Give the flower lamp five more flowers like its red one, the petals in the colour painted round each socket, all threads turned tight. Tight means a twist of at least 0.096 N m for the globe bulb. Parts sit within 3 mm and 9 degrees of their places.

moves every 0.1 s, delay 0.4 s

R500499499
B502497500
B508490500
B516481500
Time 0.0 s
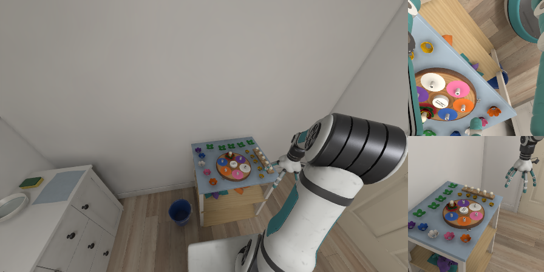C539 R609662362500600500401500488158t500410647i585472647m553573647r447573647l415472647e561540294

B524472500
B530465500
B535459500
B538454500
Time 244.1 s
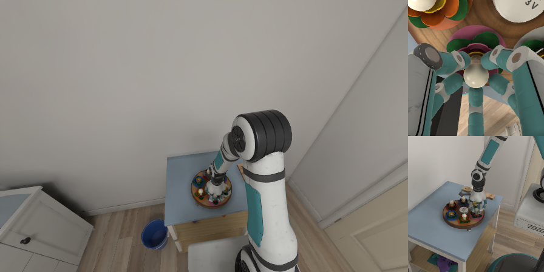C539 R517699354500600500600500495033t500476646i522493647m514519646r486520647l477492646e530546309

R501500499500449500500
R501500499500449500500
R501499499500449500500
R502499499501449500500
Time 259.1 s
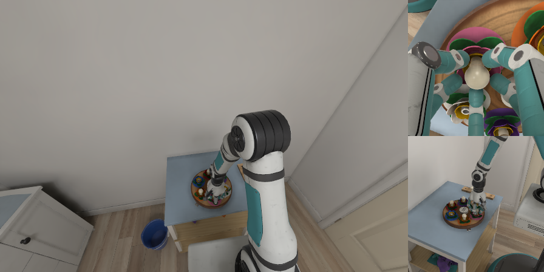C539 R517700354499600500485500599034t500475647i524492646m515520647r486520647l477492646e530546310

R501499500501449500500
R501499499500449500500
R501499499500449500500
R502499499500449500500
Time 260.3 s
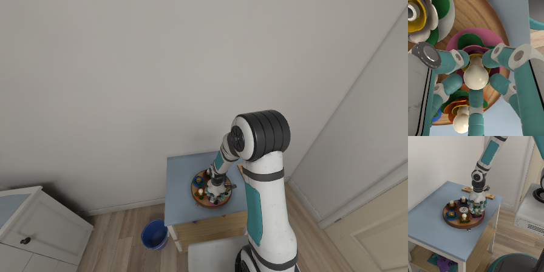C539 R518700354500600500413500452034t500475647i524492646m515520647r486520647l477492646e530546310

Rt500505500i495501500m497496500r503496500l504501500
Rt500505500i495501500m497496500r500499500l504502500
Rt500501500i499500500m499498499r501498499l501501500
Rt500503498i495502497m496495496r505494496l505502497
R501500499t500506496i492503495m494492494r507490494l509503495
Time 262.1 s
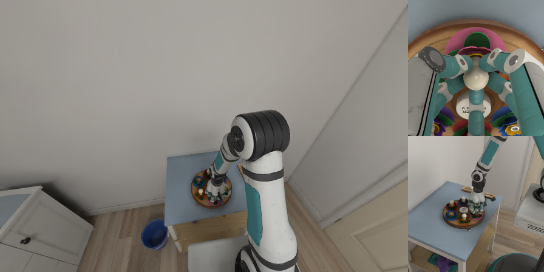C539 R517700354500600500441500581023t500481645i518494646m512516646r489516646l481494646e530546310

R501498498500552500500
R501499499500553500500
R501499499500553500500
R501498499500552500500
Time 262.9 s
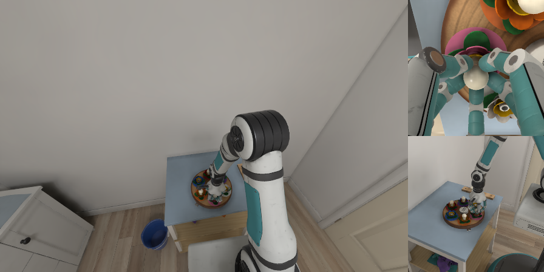C539 R517700354500600500583500556023t500481646i518494646m512515646r489516647l481494646e530547310

R501498499500544500500t500506497i492506495m491494495r504490495l509501496
R501498499500536500500t500507497i491507495m489493494r503488495l510500496
R501498499499533500500t500508496i491509494m487494493r502487494l511498495
R501498499500533500500i492511495m486495494r500485494l513496495
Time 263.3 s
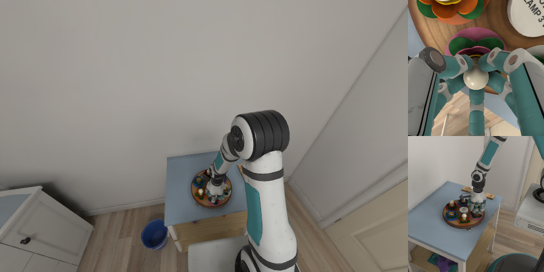C539 R517700354499600500598501480023t500481646i518493646m513514646r490517646l481495646e530547310

R501498499500532500500m486496494
R501498499500530500500i493512495m486497494r499485494l513494494
R501498499500519500500
R501497499500507500500
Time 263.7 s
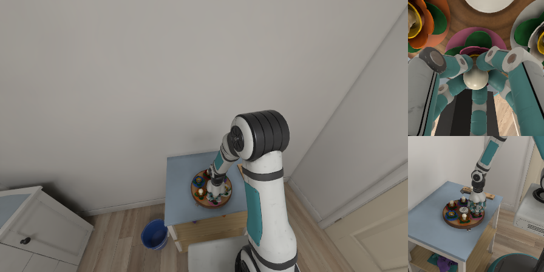C539 R517700354499600500573500431023t500481646i517491646m514513646r492518646l481497646e530547310

Ri491505495m490495495
Rm492494495r500487495l512500495
Rt500506497i493503496m494495496r500490496l509501496
Rt500502499i498501499m498498499r500497499l503500499
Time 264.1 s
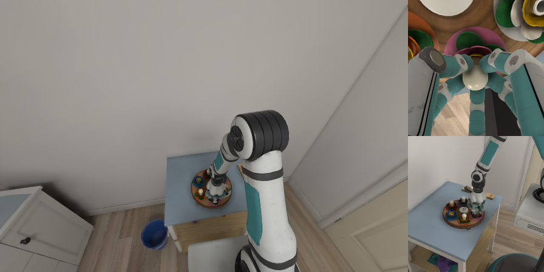C539 R517701354500600500545500411021t500481646i518496646m510515646r491516646l482493646e530547310

Rt500499500i501500500m500501500r500501500l500500499
Rl499500500
Rm500501499r499500499
Rt500499499i501500499r499500499l499500499
Rt500497499i503499499m502502499r498502499l497499499
Rt500495500i505498500m504504500r496504500l495498500
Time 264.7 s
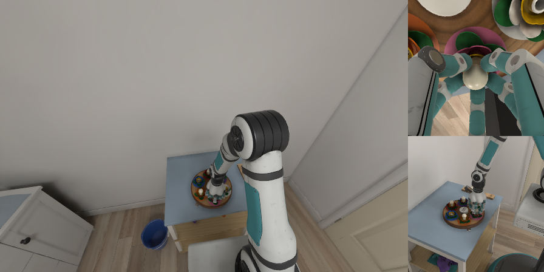C539 R517700354500600500545500411025t500479647i520495646m511517647r490518647l480492646e530547310

Ri504497501l495499501
Rl498500501
R501499499
R501492499m501500501r499500500l500501500
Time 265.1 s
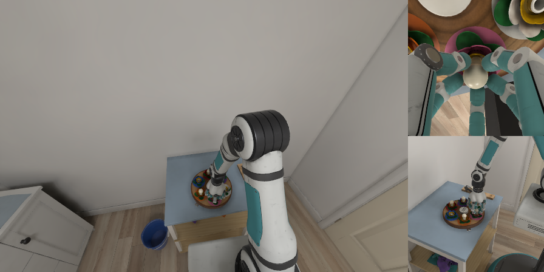C539 R517700354500600500545500410031t500476646i523495646m512519645r488520646l478491646e530547310

R501484499
R504476501500496500500
R509473504500489500500
R519480510500476500500
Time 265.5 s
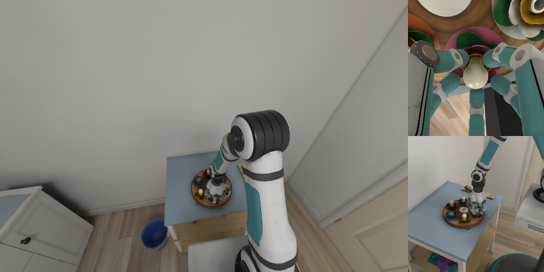C539 R517699354500600500545500410037t500473647i525492647m515521646r485522646l475491647e530546309

R529490516500465500500
R533497519500460500500
R532499519500458500500
R532500519500458500500
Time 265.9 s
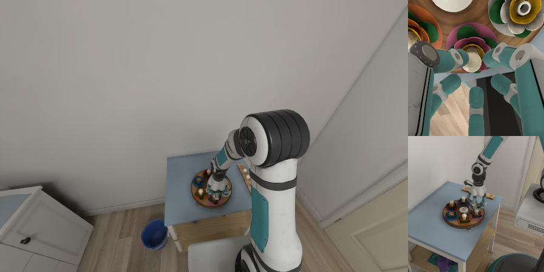C539 R522689357500600500561500421037t500473647i525492647m515521647r485522646l475492646e534542302

R532499519501458500500
R532499518501458500500
R533499518501458499500
R533500518500458499500
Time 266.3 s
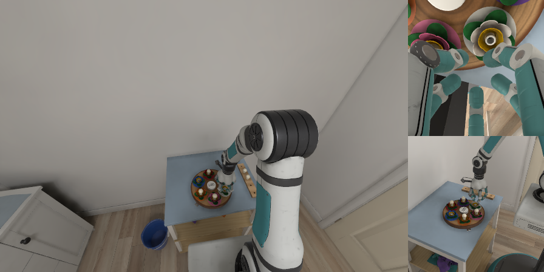C539 R536688365499600499596500472037t500473647i525492647m515521647r485522646l475492646e540543306

R532499519500458500500
R533499519501457500500
R533499519501456500500
R533500519500456500500
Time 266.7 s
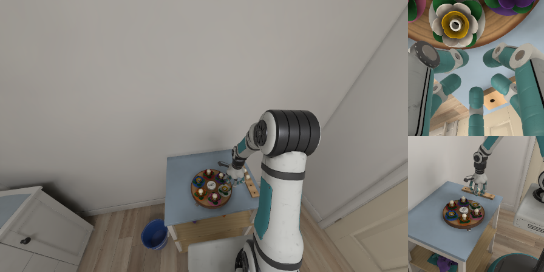C539 R550688374500600500594500535037t500473647i525492647m515521647r485522646l475492646e545546311

R533501519500456499500
R533506520501456499500
R531510518501459500500
R524514513500469500500
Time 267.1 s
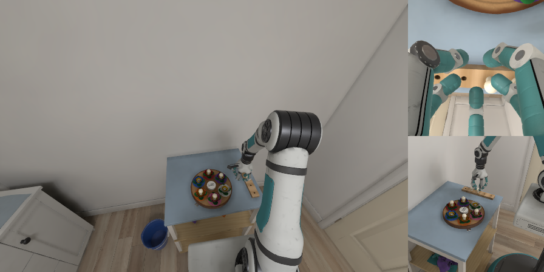C539 R564689383499600500552501586037t500473647i525492647m515521647r485522646l475492646e552550316

R515513508500480499500
R506508503501491499500
R501502500501498500500
hold
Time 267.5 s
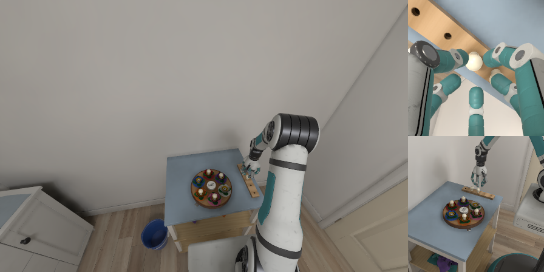C539 R577693390499600499495501600037t500473647i525492647m515521647r485522646l475492646e558557323

hold
hold
hold
hold
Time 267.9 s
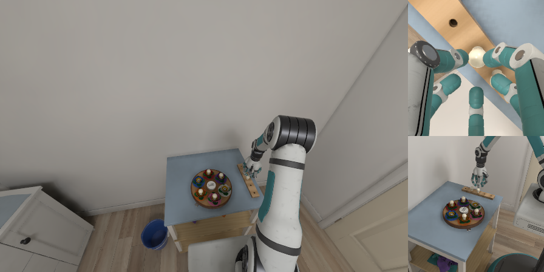C539 R579695391499600500487500599037t500473647i525492647m515521647r485522646l475492646e560559324

R499498499
hold
R500499499
hold
Rm500501500l499500500
R500503500i501499500r499500500
R500510500
R499515500500499500500
R499517501
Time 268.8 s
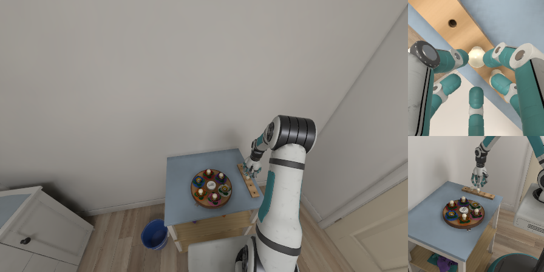C539 R579695391500600500487500599037t500473647i525492647m515521647r485522646l475492646e559558324

R500515501
R500513499
R500510498
R500507499
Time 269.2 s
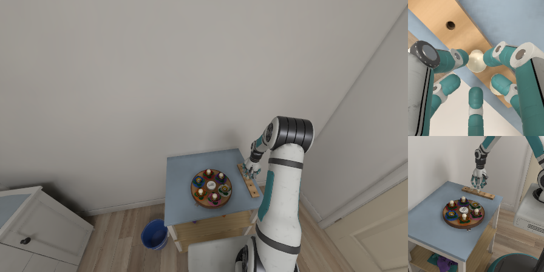C539 R579700392499600500487500599038t500473647i526491647m515522647r484522646l474492646e560562327

R501503499
hold
R500499499
hold
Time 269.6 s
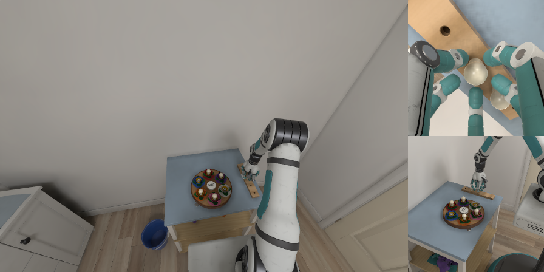C539 R579706392500600500486500599038t500473647i526491647m516522647r484522646l474492646e561565330

Rm500499500
Rt500504500i496501500m498496500r502497500l503501500
Rt500507500i493502500m496493500r504495500l507502500
Rt500507500i490503500m497495500r506492500l510503500
Rt500505500i495502500m496495500r503496500l505502500
Rt500503500r501499500l501500500
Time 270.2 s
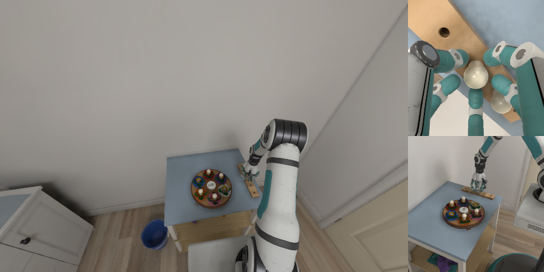C539 R579707392500600500486500599037t500474647i526491647m515522647r484522646l474492646e561565330

Rt500503498i495502497m496495497r503496497l505502497
R500500499t500504497i494502496m495494495r504494496l507502496
hold
R500497499
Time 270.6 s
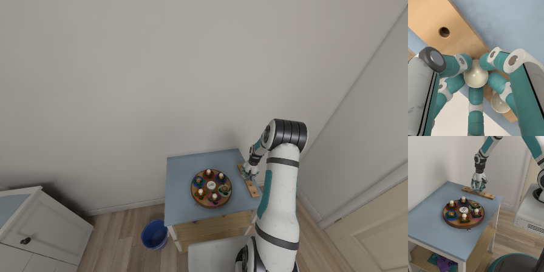C539 R579706392500600500486500599025t500480647i519494647m512516648r487517647l480494647e561565330

R500492499m496495497
R498483499500498499500
R495474499500495499500
R488468498500488500500
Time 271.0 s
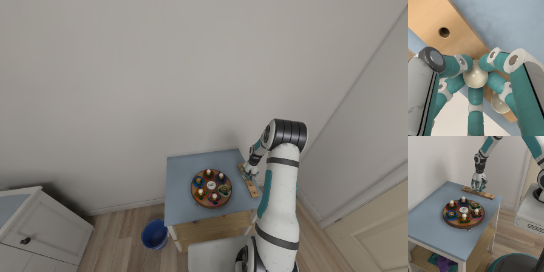C539 R579706392500600500486500599024t500480646i518494646m512516646r488516646l481493647e561565330

R479466497500478500500
R469470497500468500500
R461476496500459500500
R457485495499454500500t500505498i494502497m495494497r505494497l507503496
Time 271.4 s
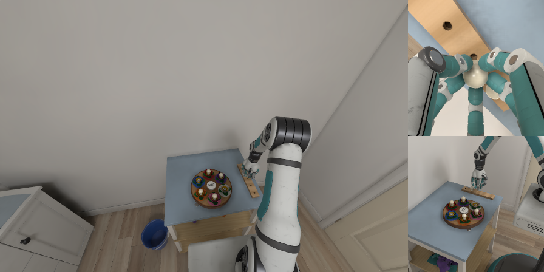C539 R576696392500600500477500597024t500480646i518494646m512516646r488516646l481493647e558559325

R456493495499453500500i493503497m494493496r505493496l508504496
R456498495500453501500t500506497i492503496l509504495
R456499496500452501500
R455500495500452500500
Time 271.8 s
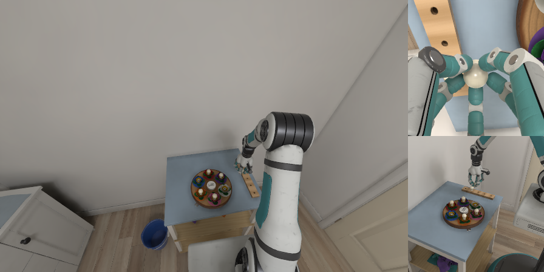C539 R560686391501600500426501568024t500480646i518494646m512516647r488516646l481494646e549552318

R455500495500453500500
R456499495499453501500
R456499495499452501500
R456499496500452501500
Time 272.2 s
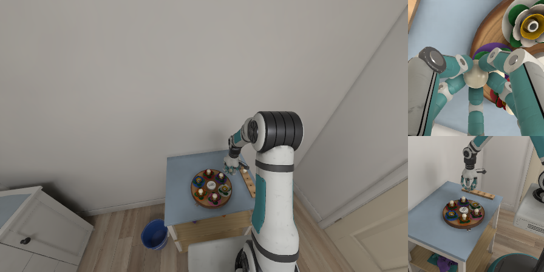C539 R540686389501600500400501501023t500481646i518494646m512516647r488516646l481494646e541550317

R456499496500452501500
R456502495500453500500
R457506495500453500500
R461512496500456501500
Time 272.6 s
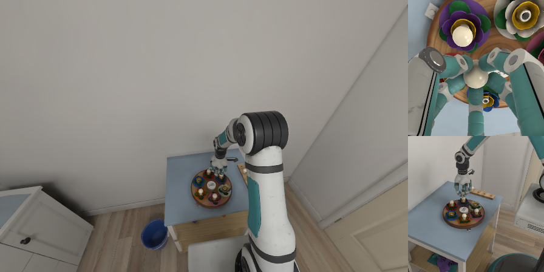C539 R519686387501600500426500433023t500481646i518494646m512516647r488516646l481494646e533551317

R466519496500463501500
R475519497500472501500
R485514498500482501500
R493507498501491501500
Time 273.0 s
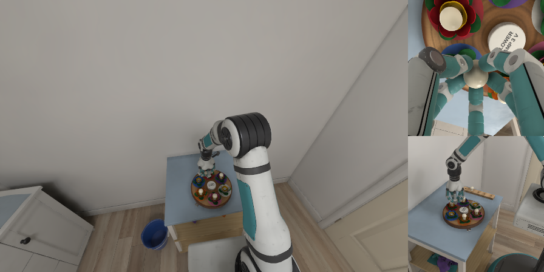C539 R500689386501600500488500401023t500481646i518494646m512516647r488516646l481494646e524554318

Rt500504498i494502497m494494496l507502496
R501499499t500503499i496502498m495495497r503495497l506502497
hold
hold
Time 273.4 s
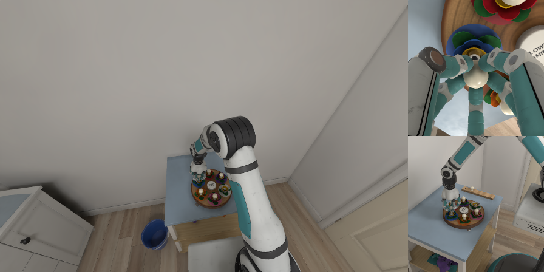C539 R492696385501600500518500402023t500481646i518494646m512516647r488516646l481494646e519558321

hold
hold
R502499499
hold
